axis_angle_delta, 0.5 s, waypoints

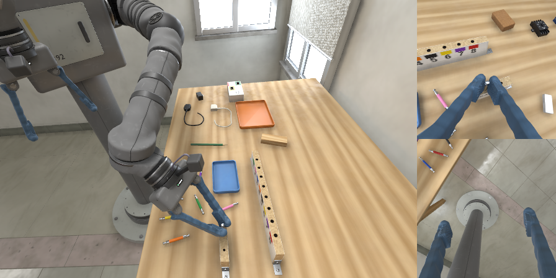R 400 -115 265, 0 0 -100, 16 -99 0, 124. L 780 47 91, 64 30 -71, 42 -91 0, 5. Camera 937 -68 523, -61 42 -67, 62 78 -8

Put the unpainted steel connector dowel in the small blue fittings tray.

right position: 0.0 0.0 0.0
left position: -1.1 1.1 4.8; rotation: -0.67 0.15 0.72 13.2; gripper: 0.0
